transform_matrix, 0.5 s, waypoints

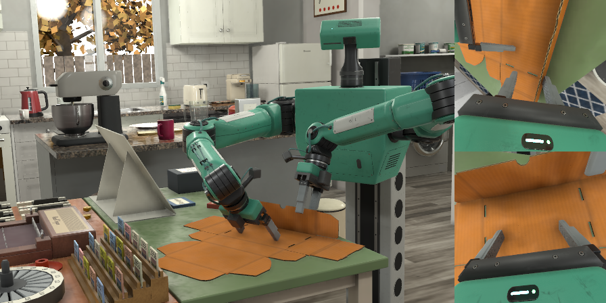R 560 -7 18, -64 1 -77, 1 100 0, 110. L 474 90 69, 43 0 -90, -90 1 -43, 51. Base. Camera 1717 888 457, -75 -64 -15, -65 76 -4
right matrix: -0.765 0.009 -0.644 0.560 0.006 1.000 0.006 -0.007 0.644 0.001 -0.765 0.018; gripper: 0.110
left matrix: -0.013 -0.903 0.429 0.474 -1.000 0.015 0.000 0.090 -0.006 -0.429 -0.903 0.069; gripper: 0.051
base: 0.000 0.000 0.000

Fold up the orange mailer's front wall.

right matrix: -0.767 0.001 -0.642 0.555 -0.006 1.000 0.009 -0.008 0.642 0.011 -0.767 0.003
left matrix: -0.013 -0.886 0.463 0.518 -1.000 0.014 0.000 0.073 -0.007 -0.463 -0.886 0.045; gripper: 0.050
